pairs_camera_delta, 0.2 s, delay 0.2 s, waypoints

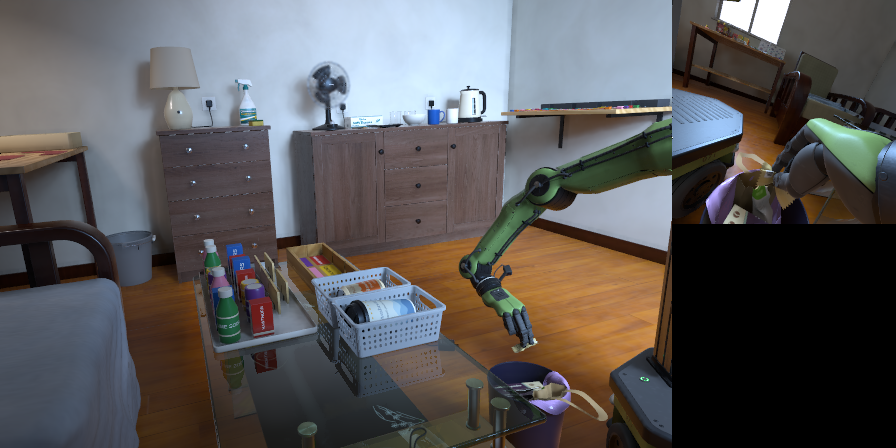R 462 284 1103, 34 94 -10, 4 -12 -99, 0, tips 17 39 124, 25 52 126, 6 50 127, -10 43 56. Base. Camera 903, -4 -97 -24

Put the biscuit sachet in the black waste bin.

position x=+0 y=+6 z=+1 rotation rx=+0.1 ry=-0.4 rz=+0.1 grip=+1 thumb thumb_x=-1 thumb_y=+11 thumb_z=-4 index index_x=-3 index_y=-10 index_z=-3 middle middle_x=+0 middle_y=-8 middle_z=-5 ring ring_x=+0 ring_y=-1 ring_z=+0 | base forward=+1 left=+0 turn_left=+0.0
